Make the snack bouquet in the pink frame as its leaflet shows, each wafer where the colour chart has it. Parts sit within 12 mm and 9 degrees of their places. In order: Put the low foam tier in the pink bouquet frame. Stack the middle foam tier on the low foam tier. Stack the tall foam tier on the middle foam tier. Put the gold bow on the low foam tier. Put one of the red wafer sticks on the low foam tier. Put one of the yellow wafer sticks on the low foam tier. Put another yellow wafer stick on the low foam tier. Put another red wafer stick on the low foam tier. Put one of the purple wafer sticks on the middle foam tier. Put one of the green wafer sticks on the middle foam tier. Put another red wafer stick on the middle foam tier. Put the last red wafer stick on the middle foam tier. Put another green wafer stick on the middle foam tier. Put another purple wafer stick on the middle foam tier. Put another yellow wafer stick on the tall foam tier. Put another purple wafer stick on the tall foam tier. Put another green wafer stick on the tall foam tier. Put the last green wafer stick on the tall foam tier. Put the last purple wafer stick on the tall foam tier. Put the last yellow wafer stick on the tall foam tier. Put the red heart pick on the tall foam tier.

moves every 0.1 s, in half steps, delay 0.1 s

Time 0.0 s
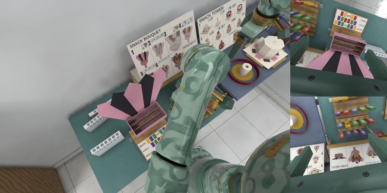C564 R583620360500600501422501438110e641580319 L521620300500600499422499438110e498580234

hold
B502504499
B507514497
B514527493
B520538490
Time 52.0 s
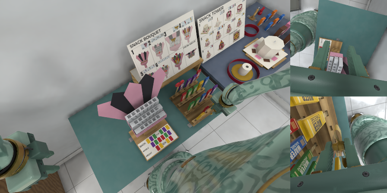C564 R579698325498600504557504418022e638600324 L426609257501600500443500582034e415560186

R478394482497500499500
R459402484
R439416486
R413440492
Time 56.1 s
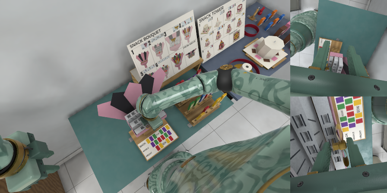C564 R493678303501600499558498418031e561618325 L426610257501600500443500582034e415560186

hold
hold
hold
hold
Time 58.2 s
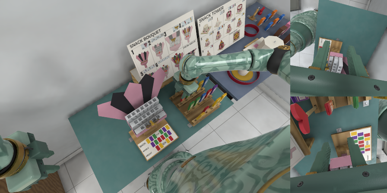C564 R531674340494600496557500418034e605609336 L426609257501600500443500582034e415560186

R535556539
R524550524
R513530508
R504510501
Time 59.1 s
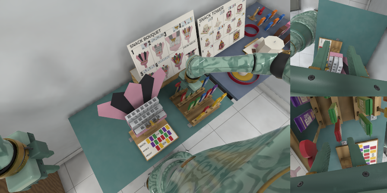C564 R538686348493600495558500418034e610612333 L426609257501600500443500582034e415560186

R502536499
R503538497503500501497
R507532496
R506522494500502500497
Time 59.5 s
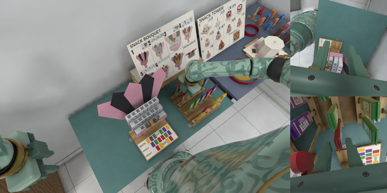C564 R538694347492600496558501418027e609615331 L426610257501600500443500582034e415560186

R505510494
R501502497500500500497
hold
R500498500500500500497
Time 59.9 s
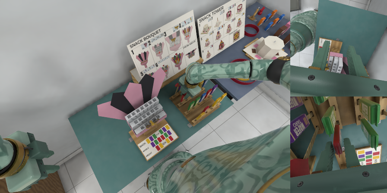C564 R539696347492600496557501418021e609616331 L426609257501600500443500582034e415560186

hold
R500500500500500500497
hold
R499500498500500500497
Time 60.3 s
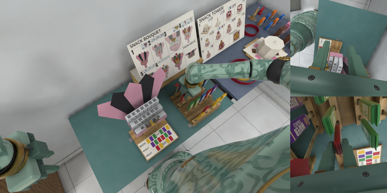C564 R539696347492600496557501418015e609616331 L426609257501600500443500582034e415560186

hold
R502498499500500500497
hold
hold
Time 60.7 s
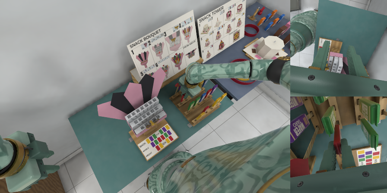C564 R539696347492600496557501418011e609616331 L426610257501600500443500582034e415560186

R500500500500500500496
R500500500500500500509
hold
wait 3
R499474498
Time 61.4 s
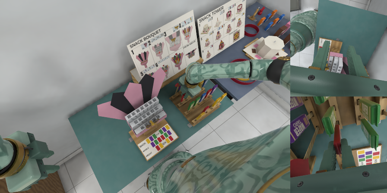C564 R539696347492600496557501418011e609616331 L426609257501600500443500582034e415560186

R498444501
R494422508
R483414514500498500500
R466412517
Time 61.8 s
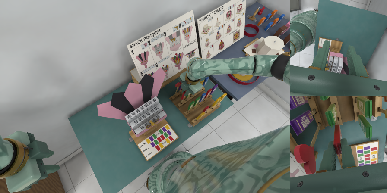C564 R538686347492600496557501418012e611612333 L426609257501600500443500582034e415560186

R449418512
R436428489
R430438465
R429442453
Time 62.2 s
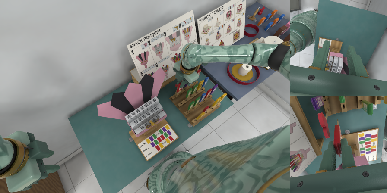C564 R528668348492600496558501418012e604606338 L426610257501600500443500582034e415560186

R430440451
R432438450
R442436449499500498500
R470430446501500496500
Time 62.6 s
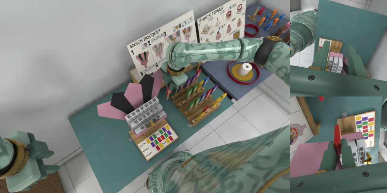C564 R513655338492600497558502418012e590602342 L426610257501600500443500582034e415560186

R501424443503500495500
R516428438504500492500
R514440437505500490500e466450511
R479462435505500488500e433464500
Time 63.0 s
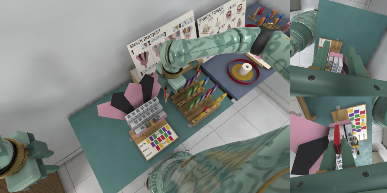C564 R510641327495600499557502418012e583592345 L426610257501600500443500582034e415560186

R440484437505500490500
R420496439504500492500
R416500441504500492500
R418504440505500494500
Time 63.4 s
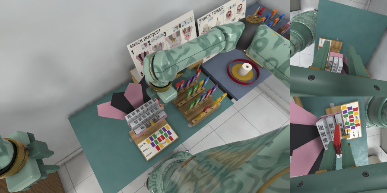C564 R503634313503600503558501418012e563585343 L426610257501600500443500582034e415560186

R419508442505500494500e403498445
R422522447505500494500e413514437
R428536451505500494500e424522434
R444538461503500497500e444524442
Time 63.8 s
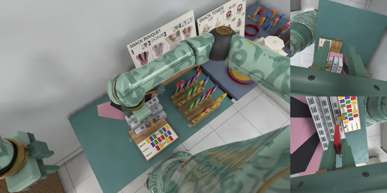C564 R483637299510599507557500418012e541584330 L426609257501600500443500582034e415560186

R462532472504500499500
R481518485
R494506495
hold
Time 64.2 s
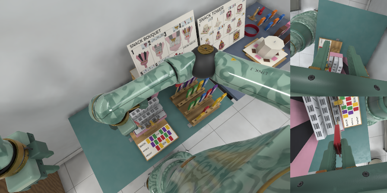C564 R474643293512599510557501418012e532587320 L426610257501600500443500582034e415560186

hold
R503510503499498498500
R506518505
R506524505
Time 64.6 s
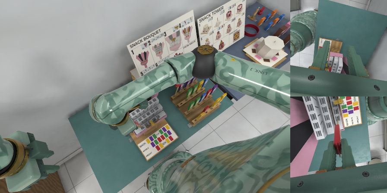C564 R474644293512599510557501418012e532588320 L426610257501600500443500582034e415560186

R506526505
R508530504
R509534503
R508532504
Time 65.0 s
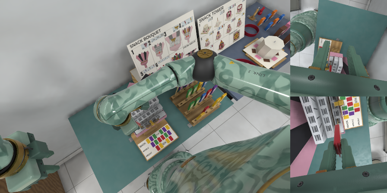C564 R475650294513599510558500419012e533592320 L426610257501600500443500582034e415560186

R506526505
R505514503
hold
hold
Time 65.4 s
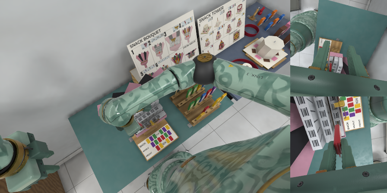C564 R476656295513599510558500419012e535596320 L426610257501600500443500582034e415560186

hold
hold
R500500500498500501510
hold
hold
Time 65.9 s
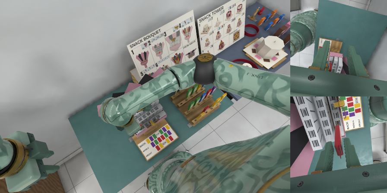C564 R476656295512599509558500419022e535596320 L426610257501600500443500582034e415560186

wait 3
R497470497
R501448496
R533464504
R570498516499500503500e558508551
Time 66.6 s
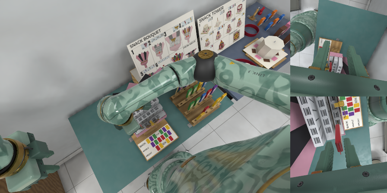C564 R476650294512599509558500419022e534592321 L426610257501600500443500582034e415560186

R591522522497500505500e581528556
R596536524497500503512e587534550
R595542522497500503500e590536541
R595542520497500503500e597534534
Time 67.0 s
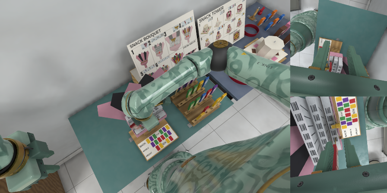C564 R490652298509599508558501419022e550596333 L426610257501600500443500582034e415560186

R595540520497500503500e601532527
R595540522497500503500e605532519
R595540522497500503500
R595542522497500503500
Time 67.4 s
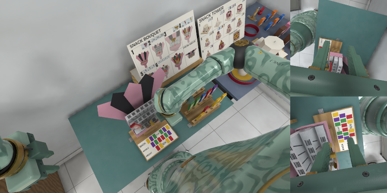C564 R513662304506600505558501419034e572603339 L426610257501600500443500582034e415560186

R593540523499502503500
R593540523499502503500
R593540523497500505500
R593540523497500505500
